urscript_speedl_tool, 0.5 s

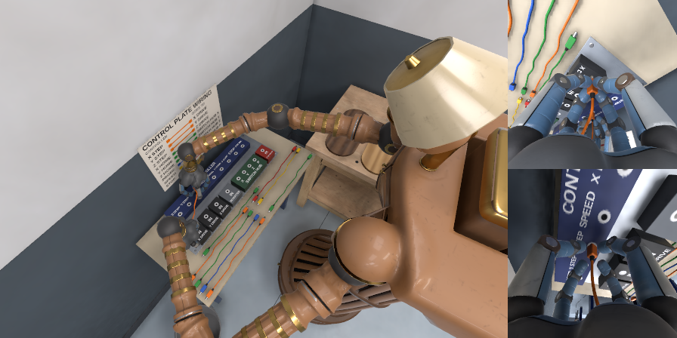R -305 1135 589, -4 99 -16, 47 -12 -88, 36, tips 0 -29 178, 27 0 177, 0 27 177, -27 0 177. L -295 1091 346, -1 98 21, -68 15 -72, 9, tips 0 15 177, 15 1 178, 0 -14 178, -14 1 178. Base. Camera 1221, -1 84 54, 100 1 0

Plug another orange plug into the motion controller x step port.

speedl(in_tool([0.045, -0.010, -0.191, 0.00, 0.00, 0.00]), a=5) # right
rq_move(200) # right
set_thumb([0.000, -0.004, 0.002]) # right
set_index([0.011, 0.000, 0.005]) # right
set_middle([0.000, 0.011, 0.005]) # right
set_ring([-0.011, 0.000, 0.005]) # right
speedl(in_tool([0.000, 0.000, 0.000, 0.00, 0.00, 0.00]), a=5) # left
rq_move(255) # left
set_thumb([0.000, 0.000, 0.002]) # left
set_index([0.000, 0.000, 0.000]) # left
set_middle([0.000, 0.000, 0.000]) # left
set_ring([0.000, 0.000, 0.000]) # left
set_base([0.000, 0.000, 0.000])
